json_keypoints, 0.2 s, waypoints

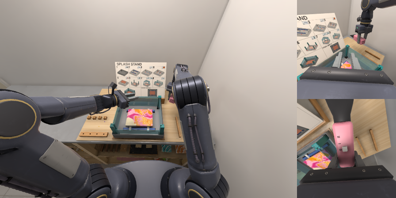R 541 -176 199, -14 6 -99, -44 -90 1, 44. L 482 84 294, 58 -72 -37, -78 -63 0, 26. Base. Head 0 47. Camera 53 0 730, 68 0 -73, 0 -100 0
{"right": {"points": [557.7, -183.4, 317.6, 555.4, -147.8, 198.6, 527.1, -204.9, 199.1]}, "left": {"points": [412.4, 170.8, 339.1, 464.4, 69.7, 294.4, 500.4, 98.8, 294.2]}, "base": [0.0, 0.0, 0.000], "head": [-0.001, 0.820]}

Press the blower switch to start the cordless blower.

{"right": {"points": [546.6, -171.3, 326.3, 534.7, -140.3, 207.9, 519.1, -191.9, 208.2]}, "left": {"points": [415.4, 158.6, 340.4, 468.7, 56.7, 299.0, 504.6, 86.0, 299.1]}, "base": [-0.1, 0.0, 0.000]}
